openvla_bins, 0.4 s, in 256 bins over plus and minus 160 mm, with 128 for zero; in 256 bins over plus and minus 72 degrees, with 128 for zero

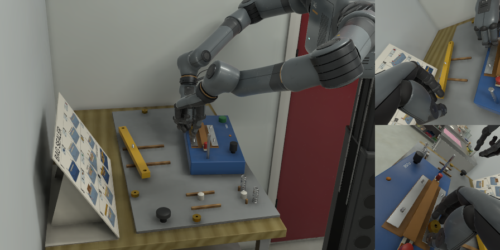R 16 -9 1729, -4 89 45, 1 45 -90, 27, tips 17 25 124, 25 68 124, 6 69 125, -13 41 66. L 9 9 1430, -2 90 44, 84 26 -48, 12, tips 16 -33 124, 25 -61 125, 6 -61 124, -13 -40 67. Base. Camera 840, 3 -90 -44

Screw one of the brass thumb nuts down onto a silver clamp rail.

128 128 127 130 57 94 72 128 128 128 128 128 128 128 128 128 128 128 128 128 128 128 128 128 128 33 128 128 128 128 128 128 128 128 128 128 128 128 128 128 128
